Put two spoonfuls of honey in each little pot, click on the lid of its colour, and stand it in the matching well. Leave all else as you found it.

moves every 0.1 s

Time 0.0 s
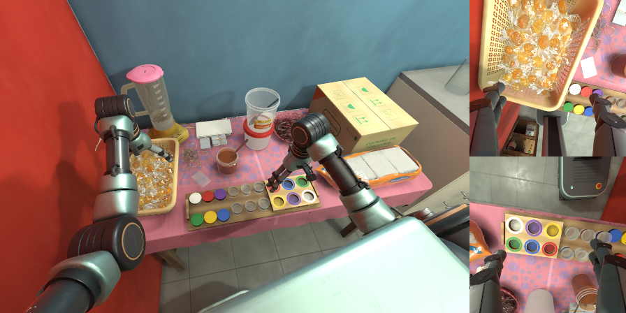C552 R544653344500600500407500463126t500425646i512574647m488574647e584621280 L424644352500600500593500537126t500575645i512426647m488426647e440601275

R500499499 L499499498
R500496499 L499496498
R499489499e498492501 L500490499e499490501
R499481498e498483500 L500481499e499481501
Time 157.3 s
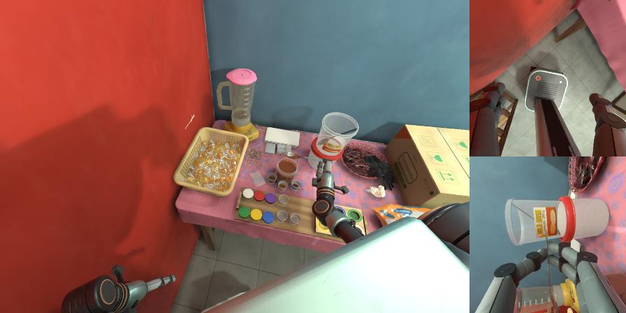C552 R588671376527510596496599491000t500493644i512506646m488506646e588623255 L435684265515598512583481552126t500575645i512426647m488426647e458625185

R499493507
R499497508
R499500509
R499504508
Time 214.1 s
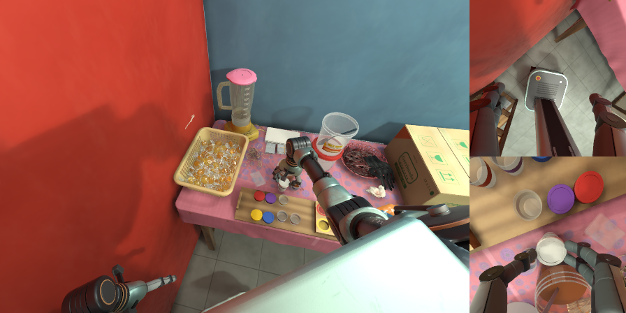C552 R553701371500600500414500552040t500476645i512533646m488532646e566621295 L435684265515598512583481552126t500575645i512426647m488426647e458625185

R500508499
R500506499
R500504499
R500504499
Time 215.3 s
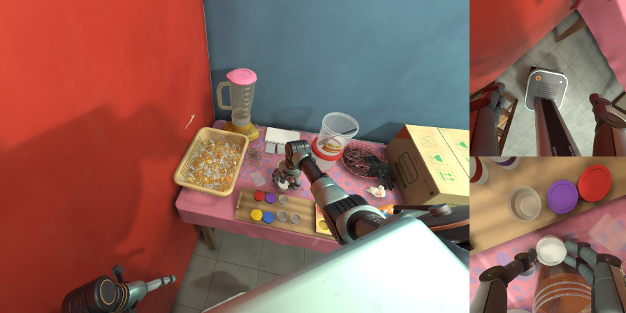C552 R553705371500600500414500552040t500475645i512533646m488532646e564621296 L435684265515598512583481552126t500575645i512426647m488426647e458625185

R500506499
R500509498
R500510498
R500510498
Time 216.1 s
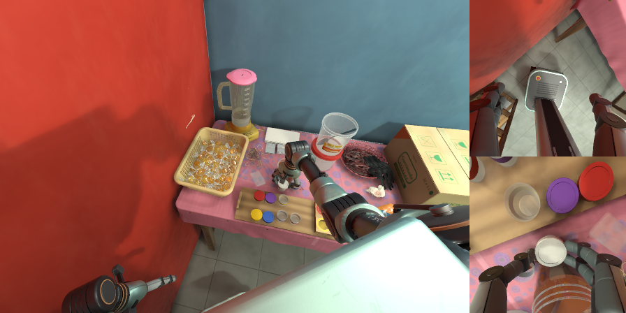C552 R553706372500600501414499551040t500475645i512533646m488531646e563620298 L435684265515598513583481552126t500575645i512426647m488426647e458625186

hold
hold
hold
R499500496
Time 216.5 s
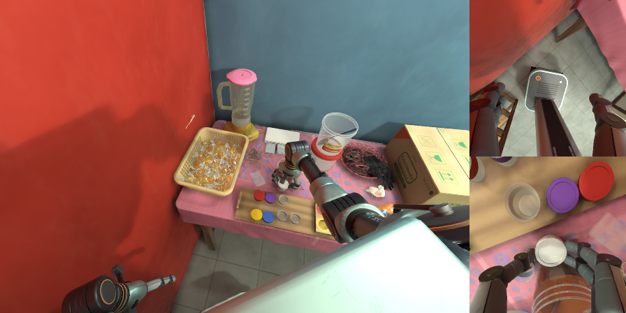C552 R553706372500600501414499551040t500475645i512533646m488531646e563620298 L435684265515598513583481552126t500575645i512426647m488426647e458625186

R499490495
R499473495
R501458493500501500500
R511462485500508500500
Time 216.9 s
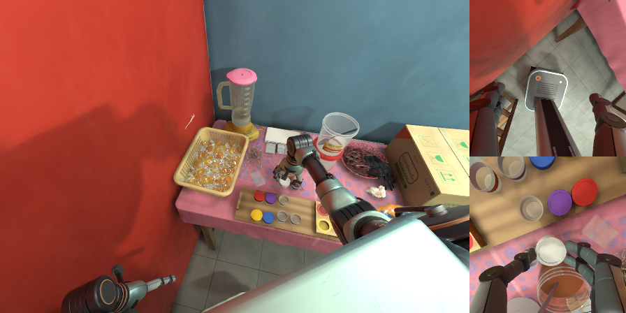C552 R553694368500600500415500553040t500475645i512533646m488531646e568622292 L435684264515598512583481552126t500575645i512426647m488426647e458625184

R523475476500517500500
R535489470499525500500
R542497467499530500500
R545500466500532500500
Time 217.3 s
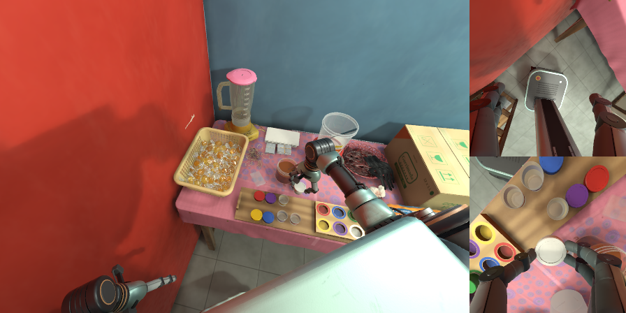C552 R568690356500600500440500580040t500475645i512533646m488531646e585619282 L435684265515598512583481552126t500575645i512426647m488426647e458625185

R546500464500534500500
R546500463500534500500
R545500463500534500500
R545500464500534500500
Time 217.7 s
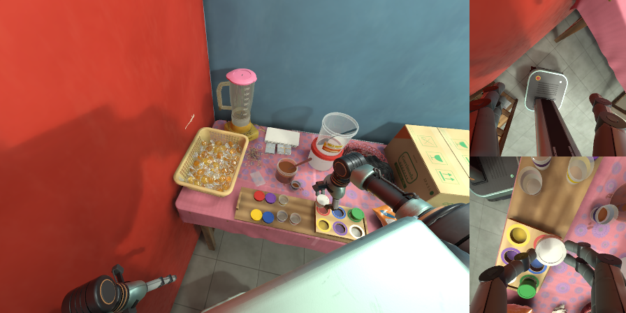C552 R587690342500600500485500599040t500475645i512533646m488531646e608606272 L435684265515598512583481552126t500575645i512426647m488426647e458625185

R544500465500532501500
R544501464500528500500
R542503465500521500500
R541507465500512500500
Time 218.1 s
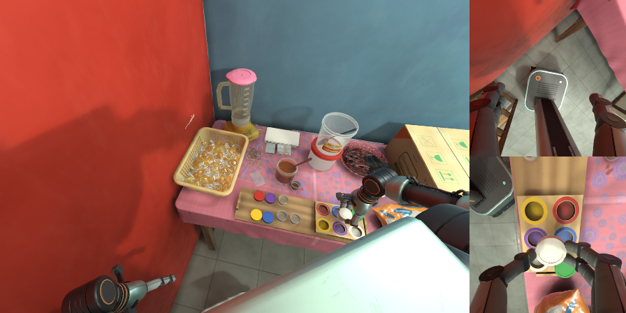C552 R605692327500600500521500598040t500475645i512533646m488531646e623583270 L434684265515598512583481552126t500575645i512426647m488426647e458625185

R540510467
R531509474
R520505482
R509501491
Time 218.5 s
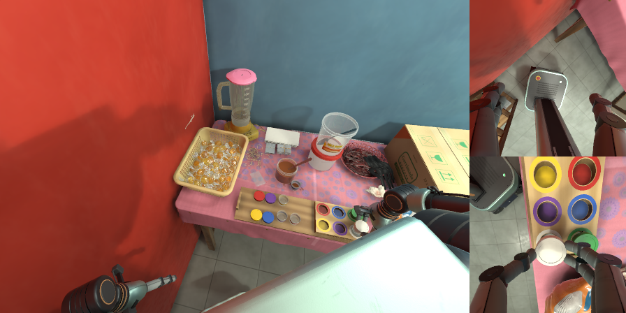C552 R617695318500600500522500597040t500475645i512533646m488531646e626573271 L434684265515598512583481552126t500575645i512426647m488426647e458625185

hold
hold
R499499500
hold
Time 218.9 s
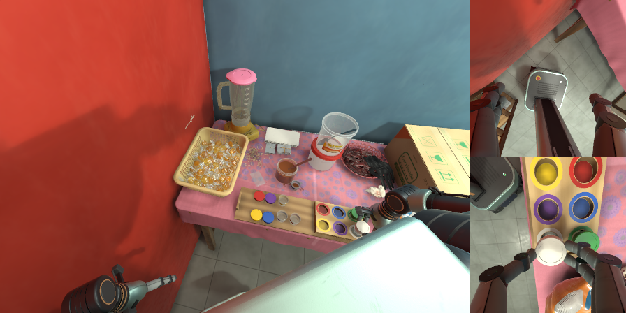C552 R617695318500600500522500598040t500475645i512533646m488531646e626572271 L434684265515598512583481552126t500575645i512426647m488426647e458625185

hold
hold
R499502499
R499506499
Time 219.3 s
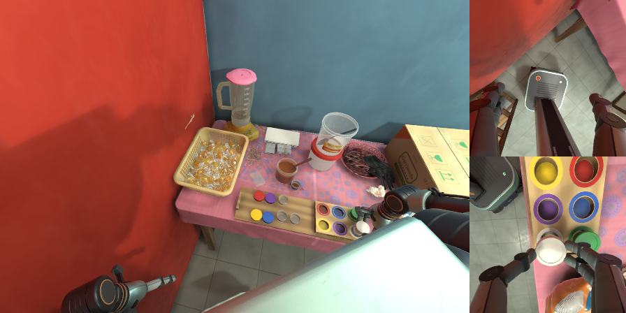C552 R617696317500600500522500598040t500475645i512533646m488531646e626573270 L434684265515598512583481552126t500575645i512426647m488426647e458625185

R499508499
R499508499
R499507499
R499507500
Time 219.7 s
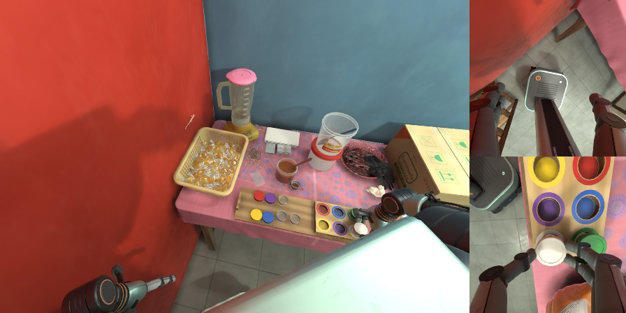C552 R617700317500600500522500598040t500475645i512533646m488531646e624581266 L434684265515598512583481552126t500575645i512426647m488426647e458625185

R499506500
R499505499t500522492i500482496m500483496
R499503499500500500500t500508498i500494499m500494499
R500502499t500499500i500501500m500501500
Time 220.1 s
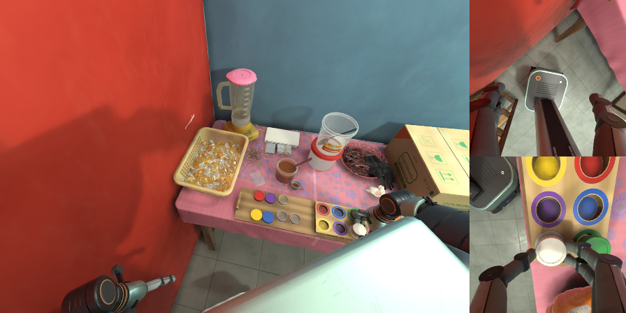C552 R617702318500600500522500598042t500474645i512534646m488532646e623585264 L434684265515598512583481552126t500575645i512426647m488426647e458625185

Rt500498500i500502500m500502500
Rt500497500i500503500m500503500
Rt500497500i500503500m500503500
Rt500497500
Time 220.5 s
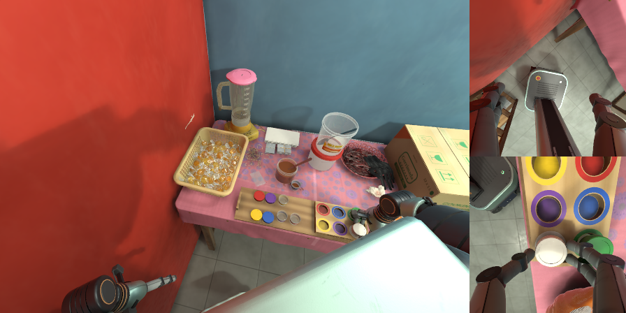C552 R617702317500600500522500598048t500471645i512537646m488535646e623586263 L434684265515598512583481552126t500575645i512426647m488426647e458625185

Ri500502500m500501500
Rt500499500m500498500
Rt500496500i500500501
Rt500495500i500498500
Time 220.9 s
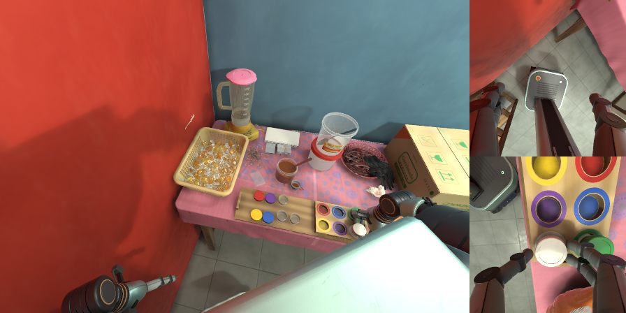C552 R617702317500600500522500598051t500468645i512538646m488535646e623586264 L435684265515598512583481552126t500575645i512426647m488426647e458625185

R500495500i500496500
R500488500
R491482501
R476481503
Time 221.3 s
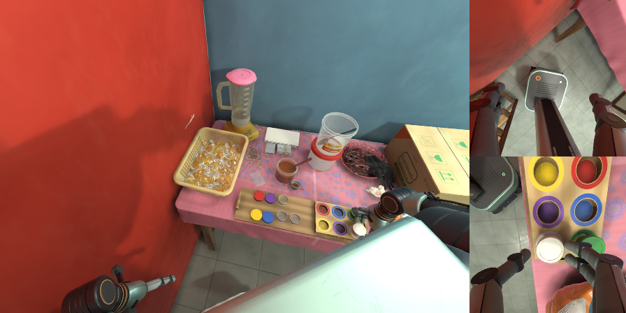C552 R615697318500600500522500598053t500465645i512535646m488534646e625579267 L434684265515598512583481552126t500575645i512426647m488426647e458625185

R462484506t500496500i500504500m500504500
R453490509
R449496510
R447499510
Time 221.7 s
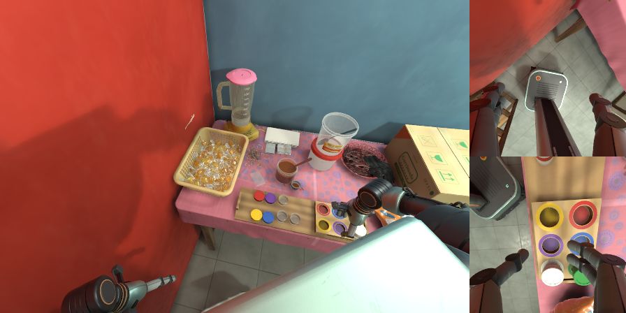C552 R595694322500600500522500597059t500461645i512538646m488537646e623585266 L434684265515598512583481552126t500575645i512426647m488426647e458625185

R447499510
R448499510m500501501
R449500510
R448500510
